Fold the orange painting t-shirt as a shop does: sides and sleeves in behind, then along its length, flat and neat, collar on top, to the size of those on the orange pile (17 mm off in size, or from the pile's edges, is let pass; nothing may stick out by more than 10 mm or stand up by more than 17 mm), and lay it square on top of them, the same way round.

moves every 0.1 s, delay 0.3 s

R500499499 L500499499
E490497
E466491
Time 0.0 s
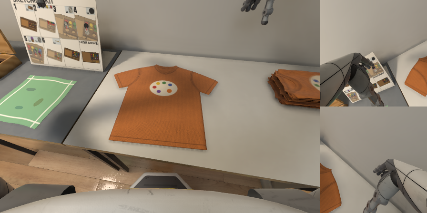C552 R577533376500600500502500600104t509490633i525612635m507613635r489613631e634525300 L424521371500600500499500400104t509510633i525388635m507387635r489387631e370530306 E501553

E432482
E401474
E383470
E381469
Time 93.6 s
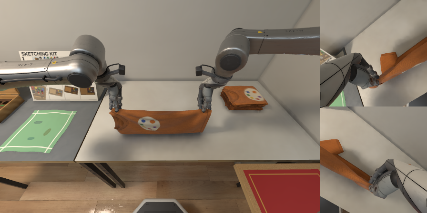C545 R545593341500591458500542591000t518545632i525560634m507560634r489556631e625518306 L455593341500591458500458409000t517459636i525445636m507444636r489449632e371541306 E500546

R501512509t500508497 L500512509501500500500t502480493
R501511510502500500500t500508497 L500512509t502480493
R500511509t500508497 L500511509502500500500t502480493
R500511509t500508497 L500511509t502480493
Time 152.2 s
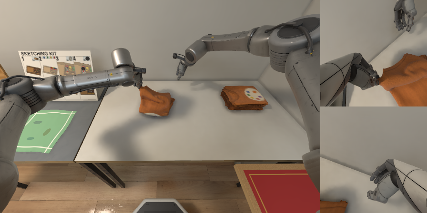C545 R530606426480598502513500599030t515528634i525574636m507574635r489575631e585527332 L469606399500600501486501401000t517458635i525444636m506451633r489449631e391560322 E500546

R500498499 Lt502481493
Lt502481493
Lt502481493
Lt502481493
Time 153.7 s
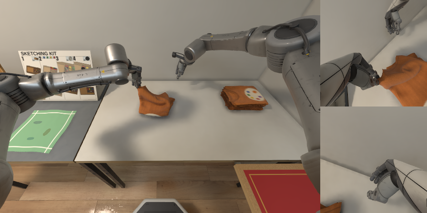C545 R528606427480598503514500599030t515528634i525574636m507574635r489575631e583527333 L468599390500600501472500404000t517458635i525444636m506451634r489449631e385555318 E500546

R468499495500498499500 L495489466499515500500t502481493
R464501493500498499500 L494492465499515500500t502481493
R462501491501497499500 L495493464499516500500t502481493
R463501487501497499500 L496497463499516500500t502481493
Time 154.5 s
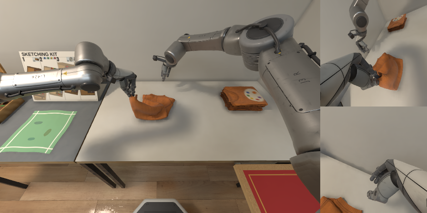C545 R501608421483598501507500600030t515528634i525574636m507574635r489575631e565527336 L465593361499600501433500426000t517458635i525444636m506451634r489449631e368548302 E500546

R472508476500497499500 L496514469499515500500t502481493
R476507476500498499500 L497514473499513500500t502481493
R482506479500498499500e482497498 L498512478499510500500t502481493
R487505484 L499509484499507500500t502481493e496500494
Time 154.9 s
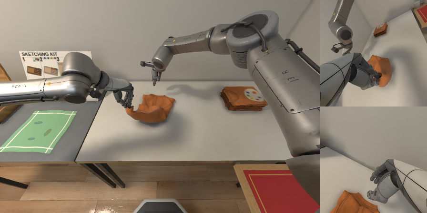C545 R487611412484599501502499600030t515528634i525574636m507574635r489575631e557525336 L463598347499600501418500443000t517458635i525444636m506451634r489449631e362547294 E500546

R492503489 L500506490499505500500t502481493e497497497
R496500494 L501503495t502481493
Lt502481493
Lt502481493
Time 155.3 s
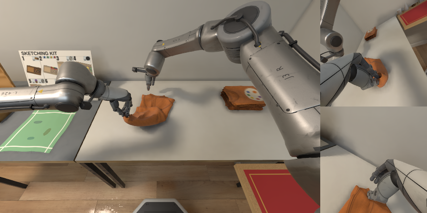C545 R481613406485599501501499600030t515528634i525574636m507574635r489575631e552522335 L462601340500600501412500453000t517458635i525444636m506451634r489449631e360547291 E500546

Lt502481493
Lt502481493
Lt502481493
Lt502481493
R502498499 L502499499t502481493
Lt502481493
Lt502481493
Lt502481493
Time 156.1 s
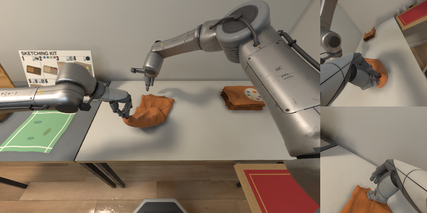C545 R481613405485599501501499600030t515528634i525574636m507574635r489575631e551521335 L462601340500600500411500454000t517458635i525444636m506451634r489449631e360546291 E500546

Lt502481493
R501500498t500498500i500502500m500502500r500501500 Lt502481493
R499502497500500499500t500497500i500503500m500503500r500503500 Lt502481493
R497504495 Lt502481493
R493510491500499499500 Lt502481493
R490515489500499498500 Lt502481493
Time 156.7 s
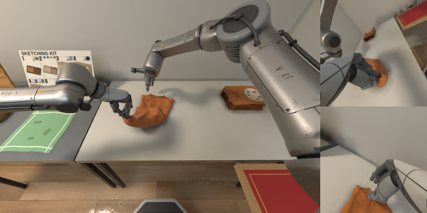C545 R481613405485599501501500600032t515527634i525575636m507575635r489575631e551521335 L462601340500600500411500454000t517458635i525444636m506451634r489449631e360546291 E500546

R489521488499500497500 Lt502481493
R491523489 Lt502481493
R493524492500500499500 Lt502481493
R495523494 Lt502481493
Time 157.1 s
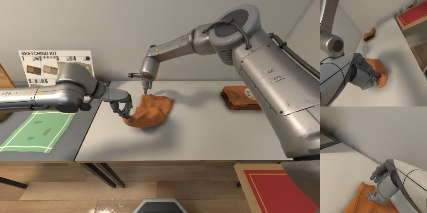C545 R477618402488599500500500600036t514525634i525577636m507577635r489578631e547523335 L462601340500600500411499454000t517458635i525444636m506451634r489449631e360546291 E500546

R498517495 Lt502481493
R500510497 Lt502481493
R501504498 Lt502481493
Lt502481493
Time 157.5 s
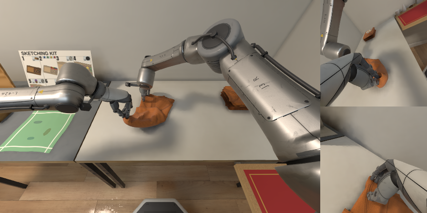C545 R474630399490599499500501600036t514525634i525577636m507577635r489578631e541530335 L462601340500600500411499454000t517458635i525444636m506451634r489449631e360546291 E500546

Lt502481493
Lt502481493
R501499499 Lt502481493
R501500499 Lt502481493
R501501499 Lt502481493
R501501499 Lt502481493
R500501499 Lt502481493
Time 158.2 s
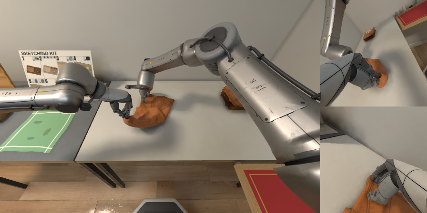C545 R474631399490599499500501600036t514525634i525577636m507577635r489578631e541531335 L462601340500600500411500454000t517458635i525444636m506451634r489449631e360546291 E500546

R500501499 Lt502481493
Lt502481493
R501500498 Lt502481493
R501501498 Lt502481493
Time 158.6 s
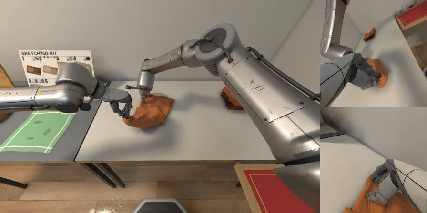C545 R474632399490599499500501600036t514525634i525577636m507576635r489578631e540532335 L462601340500600500411500454000t517458635i525444636m506451634r489449631e360546291 E500546

Lt502481493
R501501499 Lt502481493
Rm499501501 Lt502481493
R501502498 Lt502481493
Lt502481493
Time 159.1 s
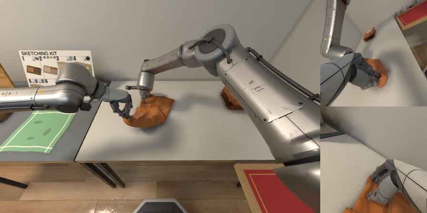C545 R474632399490599500500500600035t514525634i525576636m507576635r489578631e540532335 L462601340500600500411500454000t517458635i525444636m506451634r489449631e360546291 E500546

Ri499500500 Lt502481493
Lt502481493
Rt500499500 Lt502481493
Rm500502501 Lt502481493
Lt502481493
Lt502481493
Ri501500499 Lt502481493
Rt500501501i501498500m500500501r500498500 Lt502481493
Rt501504500i500496500m500496500r500495500 Lt502481493
Rt501505500 Lt502481493
Rt501506500i500495500m500496500r500495500 Lt502481493
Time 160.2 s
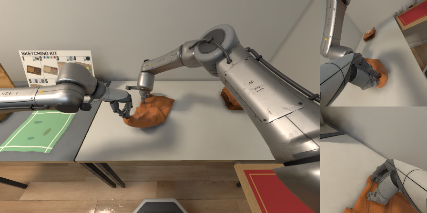C545 R474632399490599500500500600035t514525634i525576635m506576635r489577631e540532335 L462601340500600500411500454000t517458635i525444636m506451634r489449631e360546291 E500546

Ri500495500m500496501r500495500 Lt502481493
Rt501505500i500495500r500495500 Lt502481493
Rt501505500i500495500m500496501r500495500 Lt502481493
Rt501506500i500495500m500496500r500495500 Lt502481493
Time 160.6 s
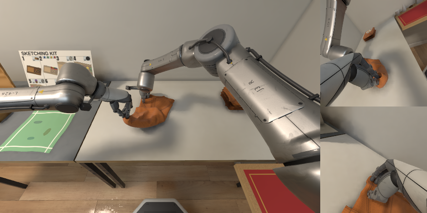C545 R474632399490599500500500600025t515530635i525571635m506571635r489571631e540532335 L462601340500600500411500454000t517458635i525444636m506451634r489449631e360546291 E500546

Rt501506500i500495500m500495500r500495500 Lt502481493
Rt501506500i500494500m500496501r500495500 Lt502481493
Rt501507500i500494500m500496501r500495500 Lt502481493
Rt501507499i500494499m500495500r500495500 Lt502481493
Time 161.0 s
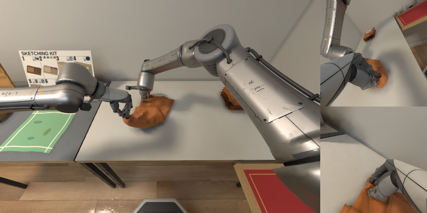C545 R474632399490599500500500600015t516534635i525565636m506566635r489564631e540532335 L462601340500600500411500454000t517458635i525444636m506451634r489449631e360546291 E500546

Rt501508499i500493499m500495500r500494500 Lt502481493
Ri500493500m500495500r500494500 Lt502481493
Rt501503499m500495500r500494500 Lt502481493
R500502498i499492498m500500499r500495499 Lt502481493
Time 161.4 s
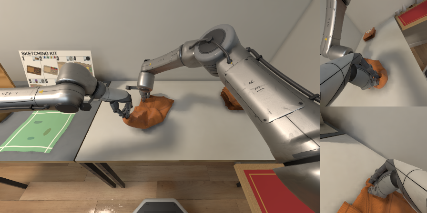C545 R474632399490599500500500600006t516538635i525560636m506561635r489558632e540532335 L462601340500600500411500454000t517458635i525444636m506451634r489449631e360546291 E500546

Rt502512497m500498499 Lt502481493
Rt502519495i498492497m500496499 Lt502481493
R501501498t503524493i497490496m500495499 Lt502481493
Rt503523493m500495498 Lt502481493
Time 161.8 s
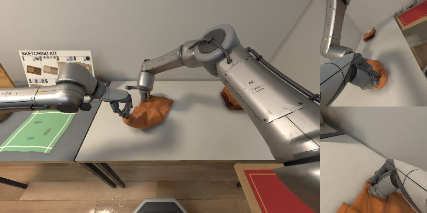C545 R473632399490599500500500600005t516537636i526556636m506559635r489553632e540532335 L462601340500600500411500454000t517458635i525444636m506451634r489449631e360546291 E500546

Rt503522492 Lt502481493
Rt503522492i497488495m499494497 Lt502481493
Rt503522492 Lt502481493
R501502499t503522493 Lt502481493
Rt503522493 Lt502481493
Rt503522493i496489496 Lt502481493
Rt503522493 Lt502481493
Rt503522493 Lt502481493
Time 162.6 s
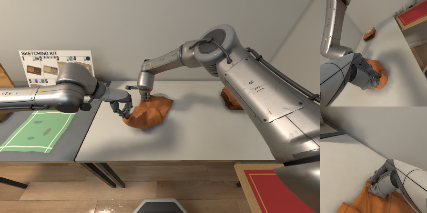C545 R473632399490599499500500600002t517539636i526557636m506558635r489553631e540532335 L462601340500600500411500454000t517458635i525444636m506451634r489449631e360546291 E500546

Rt503522492 Lt502481493
Rt503522492i497488495 Lt502481493
Rt503522492 Lt502481493
Rt503522492 Lt502481493
Rt503522493 Lt502481493
Rt503522493 Lt502481493
Rt503522493 Lt502481493
Rt503522493 Lt502481493
Rt503522492 Lt502481493
Rt503522492 Lt502481493
Rt503522492 Lt502481493
R502500499t503522493 Lt502481493
R503497500t503522493 L502497499t502481493
R504491501t503522493 L502494500t502481493
R506484501501501500500t503522492 L502492500501501500500t502481493
R508478502501502500500t503522492 L502490500t502481493
R510473503500502500500t503522492 L503488500t502481493
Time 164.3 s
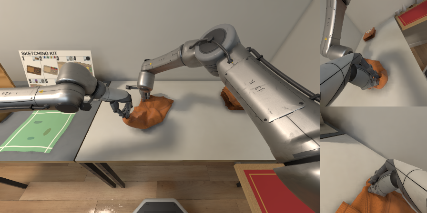C545 R474631399490599499500501600002t517540636i526557636m506558635r489552631e541531335 L462601340500600500411500454000t517458635i525444636m506451634r489449631e360546291 E500546

R512468504500503500500t503521492 L503485501501500500500t502481493
R514464505500503500500t503521492 L503483502t502481493
R518461505500505499500t503522492 L499481503501500500500t502481493
R521464502500506499500t503522493 L497482503501500500500t502481493
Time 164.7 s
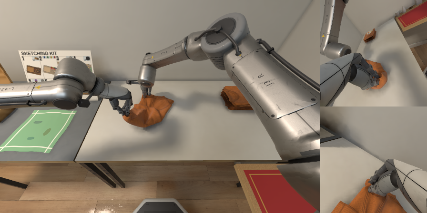C545 R478621401490599500503500600002t517540636i526557636m506559635r489552631e545523334 L463596340500600501411500455000t517458635i525444636m506451634r489449631e361543292 E500546

R514477500500504500500t503522493 L498488502t502481493
R505491499500502500500t503522493 Lt502481493
Rt503521492 Lt502481493
Rt503521492 Lt502481493
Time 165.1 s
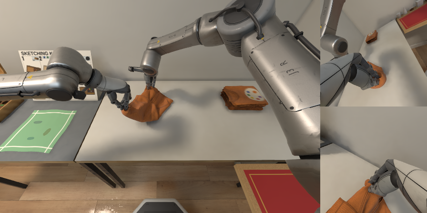C545 R485606403490600502510499600002t517540636i526557636m506559635r489552631e551514333 L462589342500600503411501455000t517458635i525444636m506451634r489449631e360539291 E500546

Rt503521492i497487495 Lt502481493
Rt503521492 Lt502481493
Rt503521493 Lt502481493
Rt503522493 Lt502481493
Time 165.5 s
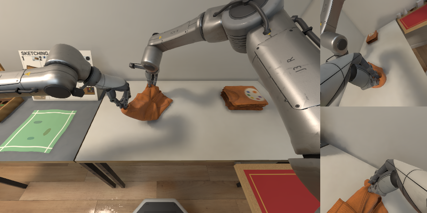C545 R485606403491600502511499599002t517540636i526557636m506558635r489552631e551514332 L462589342500600502411501455000t517458635i525444636m506451634r489449631e360539291 E500546

Rt503522493 Lt502481493
R508489500500502500500t503522492 L499493501501500501500t502481493
R519472500501506500500t503521492 L496485504502501501500t502481493
R525460500501509500500t503521492 L495480506t502481493
R527459499501509500500t503521492e513475490 L494478507501500500500t502481493
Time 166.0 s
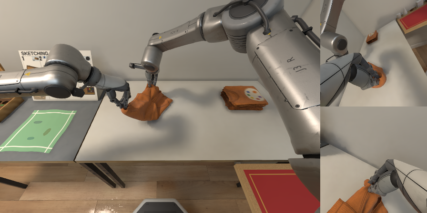C545 R485606403491600502511499599002t517540636i526557636m506559635r489552631e551514333 L462589342500600502411501455000t517458635i525444636m506451634r489449631e360539291 E500546

R527461498501509500500t503521493 L493478510502500500500t502481493
R527462497501510499500t503521493 L493479512t502481493
R527463496500510499500t503521493 L494478514501500501500t502481493
R528463495500510499500t503522493 L494478515502501501500t502481493
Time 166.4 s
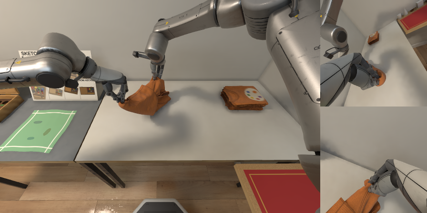C545 R494591403491599504522498598002t517540636i526557636m506558635r489552631e557503329 L459581345499600505410502455000t517458635i525444636m506451634r489449631e360535290 E500546

R529463493501511499500t503521493 L495477516t502481493
R528463491501511499500t503521492 L495476517502500500500t502481493
R528463490500511499500t503521492 L495475519502500500500t502481493
R529464489501512499500t502521493 L496474522502500500500t502481493e509491511
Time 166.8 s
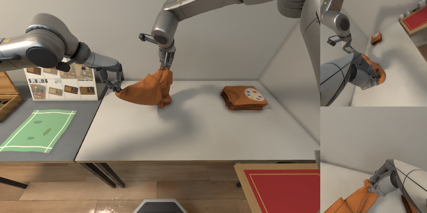C545 R507573402492599508538496592001t517540636i526557636m506558635r489552631e566490321 L455571353499600507410502457000t517458635i525444636m506451634r489449631e361530290 E500546

R529466486501512499500t502521493 L497473525502500500500t502481493e511492514
R528467484501513499500t502521493m500494498 L499472528502500500500t502481493
R525469483500513499500t502521493 L502473529502501501500t502481493
R521474482500512499500t502521493 L504473529502501501500t502481493
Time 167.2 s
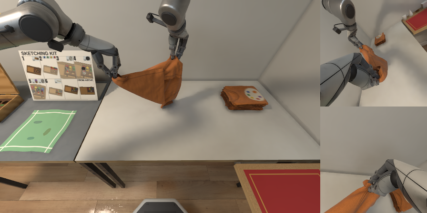C545 R520558398494599511553494584001t517541636i526557636m506558635r489552631e572481314 L453560363500600510410504457000t517458635i525444636m506451634r489449631e364527294 E500546

R517479483501511499500t502521492e500487487 L506476526502500500500t502481493
R513484484501510499500t503521492 L507479522502500500500t502481493
R510489487500508499500t503521492 L506483518502500501500t502481493
R508493490500506499500t502521492 L506487514502500501500t502481493
